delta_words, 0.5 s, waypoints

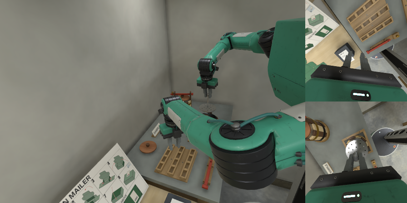R 295 457 941, 13 98 16, 75 1 -67, 17. L 41 519 583, 0 100 -1, 95 1 31, 26. Base. Camera 770, -5 44 90, 99 11 0

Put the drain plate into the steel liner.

R down 126 near 1 tipaway 0 close 17 L right 0 B500500500
